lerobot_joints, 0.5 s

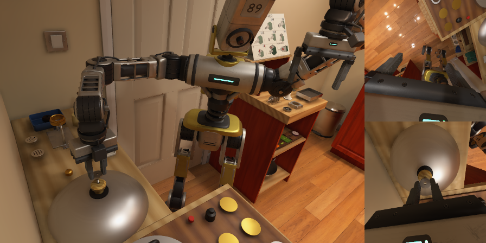R joints 96 47 -91 71 -87 94 -23, 536 -325 143, 0 0 -100, -73 68 0, 26. L joints -15 141 53 92 143 -107 42, 335 226 430, 0 0 -100, 0 -100 0, 110. Torso joints 416. Base. Camera 1012 -55 656, -84 -8 -53, -16 98 10
{"right_j1.pos": 95.8, "right_j2.pos": 46.9, "right_j3.pos": -91.4, "right_j4.pos": 71.4, "right_j5.pos": -87.1, "right_j6.pos": 94.0, "right_j7.pos": -22.5, "right_grip.pos": 23, "left_j1.pos": -15.3, "left_j2.pos": 140.9, "left_j3.pos": 52.6, "left_j4.pos": 92.1, "left_j5.pos": 142.6, "left_j6.pos": -107.2, "left_j7.pos": 42.0, "left_grip.pos": 100, "t1.pos": 416.0, "forward.pos": 0.0, "left.pos": 0.0, "turn_left.pos": 0.0}

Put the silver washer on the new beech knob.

{"right_j1.pos": 94.8, "right_j2.pos": 47.2, "right_j3.pos": -91.6, "right_j4.pos": 71.9, "right_j5.pos": -87.5, "right_j6.pos": 92.7, "right_j7.pos": -22.3, "right_grip.pos": 0, "left_j1.pos": -15.3, "left_j2.pos": 140.9, "left_j3.pos": 52.6, "left_j4.pos": 92.0, "left_j5.pos": 142.6, "left_j6.pos": -107.2, "left_j7.pos": 42.0, "left_grip.pos": 100, "t1.pos": 416.0, "forward.pos": -0.2, "left.pos": -0.1, "turn_left.pos": 0.0}
